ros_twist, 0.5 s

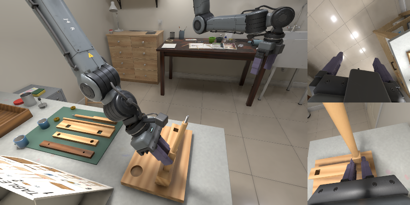R 545 -252 127, 44 42 -79, 69 -72 0, 19. L 443 336 238, 0 0 -100, 0 -100 0, 94. Base. Camera 776 -413 513, -73 39 -56, 49 87 -4

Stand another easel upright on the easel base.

right_twist: {linear: {x: -0.001, y: -0.003, z: 0.001}, angular: {x: 0.00, y: 0.00, z: 0.00}}
right_gripper: {position: 0.036}
left_twist: {linear: {x: 0.000, y: 0.000, z: 0.000}, angular: {x: 0.00, y: 0.00, z: 0.00}}
left_gripper: {position: 0.094}
cmd_vel: {linear: {x: 0.000, y: 0.000}, angular: {z: 0.000}}
